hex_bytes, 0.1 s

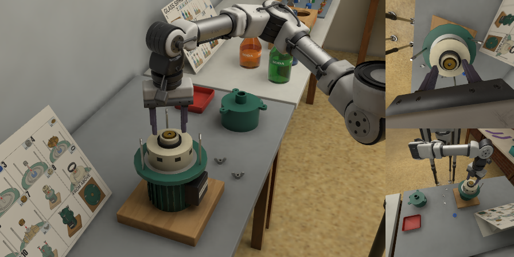R -63 587 848, -1 100 0, -99 -1 -14, 58. Base. Camera 845, -1 57 82, 100 1 0

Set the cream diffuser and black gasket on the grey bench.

80080083F800800800794800800800
